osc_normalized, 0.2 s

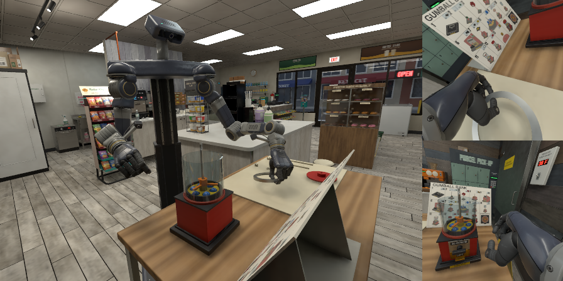R 536 -147 1086, 35 55 -76, 92 -6 38, 8, tips 17 31 106, 18 64 108, 7 43 74, -10 40 66, -21 39 59. L 540 324 962, -4 -15 -99, -97 24 0, 2, tips 18 -35 106, 18 -59 107, 7 -44 64, -10 -41 57, -22 -41 51. Base. Camera 1130 -170 1314, -91 35 -22, 37 93 -4

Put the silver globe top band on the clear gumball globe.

[0.000, 0.000, 0.000, 0.000, 0.000, 0.000, 0.83, 0.000, 0.000, 0.000, 0.000, 0.000, 0.000, 0.000, 0.000, 0.000, 0.000, 0.000, 0.000, 0.000, 0.000, 0.000, 0.082, -0.206, 0.142, -0.019, 0.010, -0.011, 1.00, 0.004, -0.008, -0.012, 0.004, 0.006, -0.004, 0.000, -0.002, -0.006, 0.004, -0.007, -0.004, 0.000, 0.000, 0.000, 0.000, 0.000, 0.000]
